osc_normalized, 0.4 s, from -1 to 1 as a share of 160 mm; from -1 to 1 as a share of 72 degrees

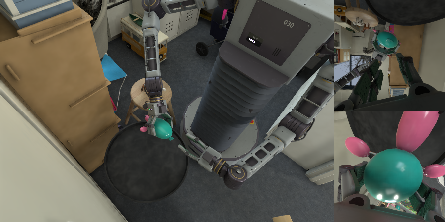R 541 -144 656, 36 60 -72, -93 15 -33, 101. L 545 11 751, 4 -99 -16, 93 10 -35, 46. Camera 901 147 1527, -44 -33 -83, -69 72 8

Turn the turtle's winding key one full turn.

[0.000, 0.000, 0.000, 0.000, 0.000, 0.000, -0.61, 0.067, -0.078, -0.253, 0.016, 0.464, 0.003, 0.19]
